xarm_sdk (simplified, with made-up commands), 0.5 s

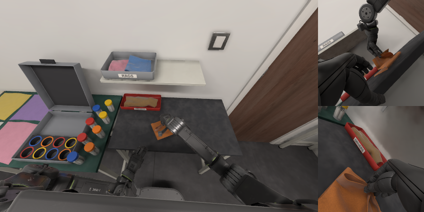R 505 2 66, 13 6 -99, 90 42 14, 0, tips 12 34 106, 17 44 106, 3 43 107, -11 38 102, -23 40 92. L 325 99 23, 69 -28 -67, -62 25 -74, 59, tips 13 -3 104, 18 -76 105, 3 -75 105, -10 -76 102, -23 -77 91. Base. Camera 128 5 709, 63 4 -78, 6 -100 0
right.set_servo_cartesian([505.1, 1.6, 66.4, 171.7, 0.0, 114.9])
right.set_gripper_position(0)
right.move_thumb(12.1, 34.5, 105.8)
right.move_index(17.4, 43.8, 105.9)
right.move_middle(3.4, 43.3, 106.7)
right.move_ring(-10.6, 38.0, 102.2)
right.move_little(-23.2, 39.9, 91.8)
left.set_servo_cartesian([324.5, 99.4, 22.9, -132.2, -0.2, -112.2])
left.set_gripper_position(627)
left.move_thumb(12.8, -3.4, 104.2)
left.move_index(17.8, -75.5, 105.1)
left.move_middle(3.0, -75.4, 104.8)
left.move_ring(-10.4, -75.9, 102.2)
left.move_little(-23.5, -76.8, 91.1)
base.move(0.0, 0.0, 0.0)

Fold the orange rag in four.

right.set_servo_cartesian([526.2, 12.0, 40.8, 181.2, 0.0, 115.3])
right.move_thumb(15.4, 63.7, 93.3)
right.move_index(16.1, 26.9, 98.7)
right.move_middle(4.1, 34.4, 102.3)
right.move_ring(-10.6, 38.7, 102.1)
right.move_little(-23.1, 40.2, 91.8)
left.set_servo_cartesian([324.6, 99.5, 22.8, -132.2, -0.2, -112.2])
left.set_gripper_position(629)
left.move_index(17.8, -75.7, 105.0)
left.move_middle(3.0, -75.5, 104.8)
left.move_ring(-10.4, -75.3, 102.2)
left.move_little(-23.6, -76.9, 91.3)
base.move(-0.1, 0.0, 0.0)
